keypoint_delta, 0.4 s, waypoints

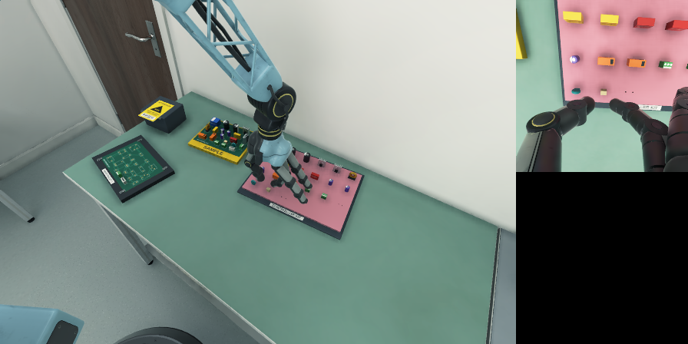R 33 600 500, 0 100 -1, 88 -1 -48, 21, tips 0 -23 176, 30 116 164, 0 21 178, -30 125 157. Camera 674, 1 75 66, 100 -1 0

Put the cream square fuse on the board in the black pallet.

R504503499498501503506500498t500500500i500506495m500500500r500500500
